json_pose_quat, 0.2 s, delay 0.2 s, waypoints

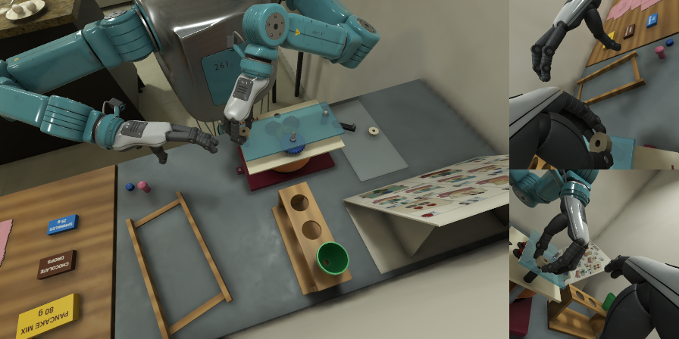R 423 -252 201, 32 38 -87, 56 66 50, 96, tips 15 -36 107, 21 130 107, 4 131 108. L 410 -115 175, 1 0 -100, -50 86 -1, 21, tips 14 -27 124, 24 -62 125, 6 -63 125. Base. Camera 741 -244 603, -46 20 -87, 52 85 -8
{"right": {"position": [0.423, -0.252, 0.201], "rotation": [0.090, 0.333, 0.907, 0.243], "gripper": 0.096, "thumb": [0.015, -0.036, 0.107], "index": [0.021, 0.130, 0.107], "middle": [0.004, 0.131, 0.108]}, "left": {"position": [0.410, -0.115, 0.175], "rotation": [0.005, -0.260, 0.965, -0.002], "gripper": 0.021, "thumb": [0.014, -0.027, 0.124], "index": [0.024, -0.062, 0.125], "middle": [0.006, -0.063, 0.125]}, "base": [0.000, 0.000, 0.000]}

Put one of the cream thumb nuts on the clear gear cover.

{"right": {"thumb": [0.015, -0.035, 0.107], "index": [0.021, 0.131, 0.107], "middle": [0.004, 0.132, 0.108]}, "left": {"position": [0.410, -0.115, 0.173], "rotation": [0.001, -0.260, 0.966, 0.000], "gripper": 0.023, "thumb": [0.014, -0.025, 0.124], "index": [0.024, -0.064, 0.125], "middle": [0.006, -0.065, 0.125]}}
